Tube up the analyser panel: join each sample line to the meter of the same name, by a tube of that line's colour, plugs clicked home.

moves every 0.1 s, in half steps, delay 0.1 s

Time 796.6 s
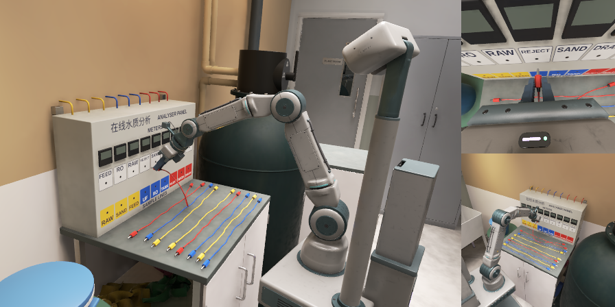C516 R431601545439576522534500594014e545527501

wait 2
R485500505500502500500
R469500510
R464500513501502501500
R469500513
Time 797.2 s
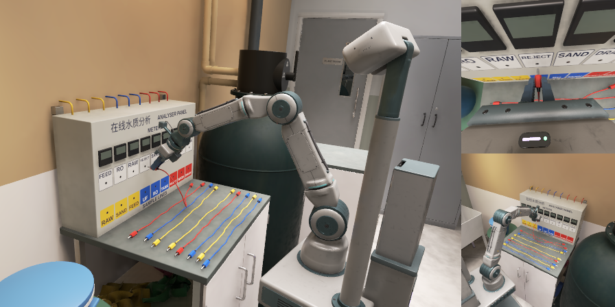C516 R426602546439576523535500594014e541530502

R474498511
R474500511500500503500
R471500514502502504500
R470500515
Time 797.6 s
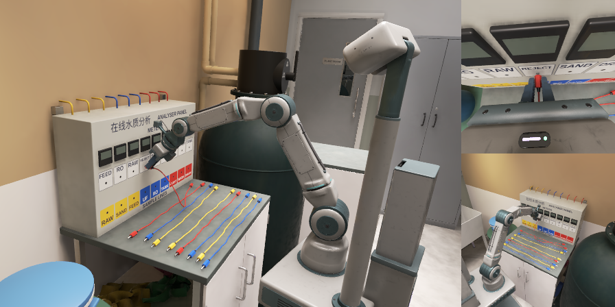C516 R423601547439576523536501593014e537532504

R465500517503500506500
R468500514503500508500
hold
R471500514
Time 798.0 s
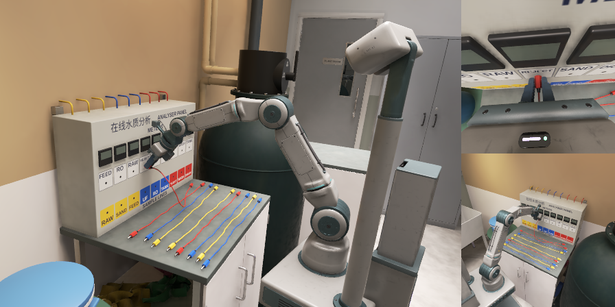C516 R421602548440577523536501593014e535534504

R482500511503498506500
R493498505
R499498501502500504500
R506498500501500501500
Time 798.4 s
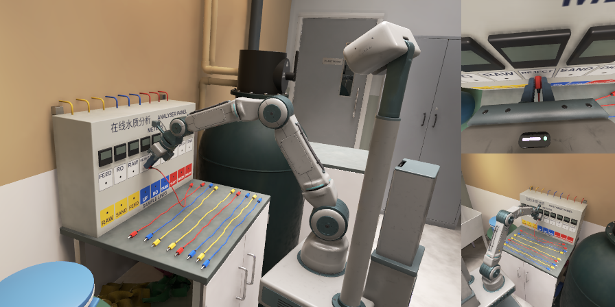C516 R421602548439576523536501593014e536533504

R506498500
R506498500
R506498500500500500500
hold
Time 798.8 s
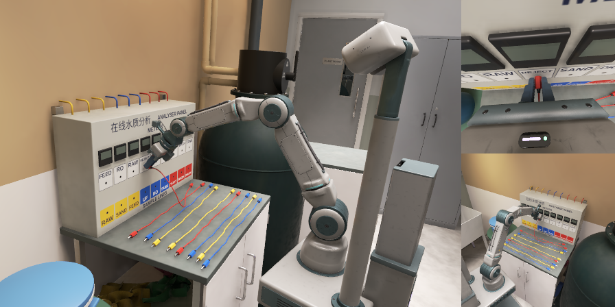C516 R421602548439576523536501593014e536532504

R506498500500500500511
hold
hold
hold
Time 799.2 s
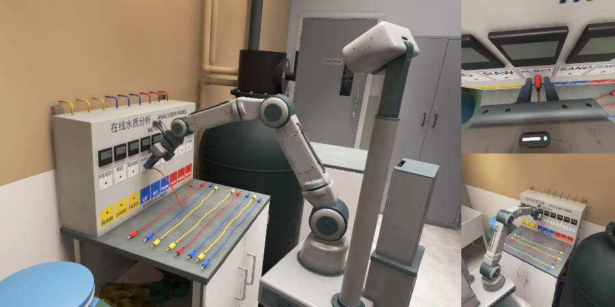C516 R422601548439576523536501593025e537532504

R503498500
R515484495
R531468490500502500500
R556458481500510500500
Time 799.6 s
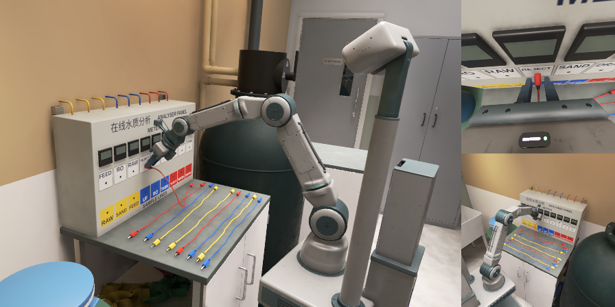C516 R425598547439576523536501593025e540530502

R577462478500520497503
R589476495499530499500
R590494520500536500500
R587512547500540500500
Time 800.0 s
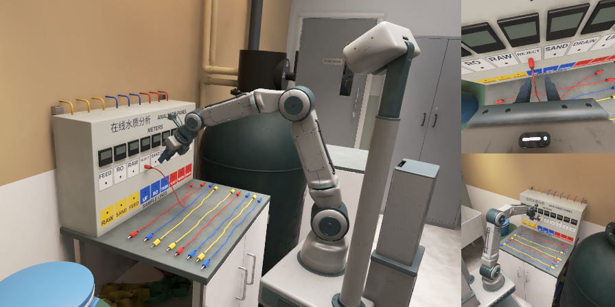C516 R442593546445576534553501585028e552523493

R581520563499540499500
R577526576500540497500
R577530582501540499500e497500492
R577530582500538500500e491502495
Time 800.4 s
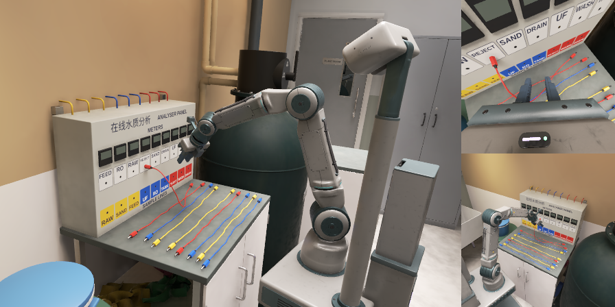C516 R458598561457576548575500566028e555522491

R576530580500538500500
R572532585500540500500
R566536585501540499500
R552546588501538499500
